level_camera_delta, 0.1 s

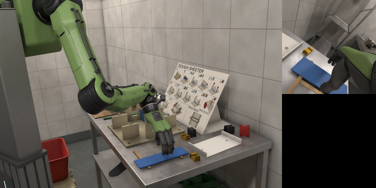R 58 476 885, 1 100 -2, 44 -3 -90, 68, tips 15 6 125, 21 88 126, 4 88 125, -12 89 122. Base. Camera 533, -2 28 96, 100 6 0

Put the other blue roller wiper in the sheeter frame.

R496503498501503500499t500500500i500500500m500500500r500500500
